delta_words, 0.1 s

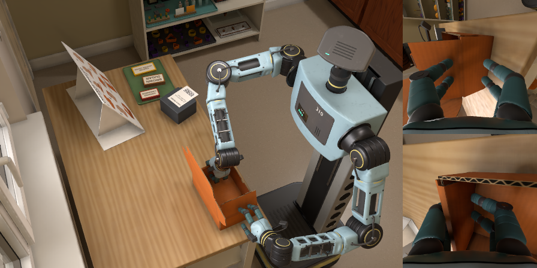R 72 1454 1000, -17 92 36, 40 40 -83, 3, tips 18 -11 131, 19 8 129, -19 8 129, -19 -11 131. L 181 1406 774, -39 47 79, 20 88 -42, 52, tips 18 31 131, 19 -37 131, -19 -39 130, -19 31 131. Base. Camera 1477, 1 77 63, 100 -1 0

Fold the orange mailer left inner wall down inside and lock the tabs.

R left 1 down 4 away 3 tipnear 3 tipright 1 close 3t500526485i500473485m500475486r500535476 L left 5 up 5 away 11 tipnear 1 tipright 1 close 1t500500500i500502500m500503500r500500500 B500500500
